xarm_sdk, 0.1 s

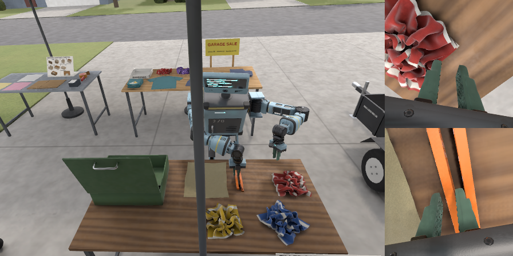R 526 61 58, 0 1 -100, -1 100 1, 19. L 482 329 170, 14 1 -99, -86 -50 -12, 22. Base. Camera 1727 -137 1265, -83 -7 -56, -5 100 -5
right.set_servo_cartesian([525.7, 60.7, 57.7, 179.7, -0.1, -179.6])
right.set_gripper_position(147)
left.set_servo_cartesian([481.7, 329.2, 170.2, -172.9, -3.4, -60.1])
left.set_gripper_position(168)
base.move(0.0, 0.0, 0.0)

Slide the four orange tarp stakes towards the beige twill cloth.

right.set_servo_cartesian([523.7, 67.7, 57.8, 179.7, 0.0, -179.5])
right.set_gripper_position(437)
base.move(0.0, -0.1, 0.0)
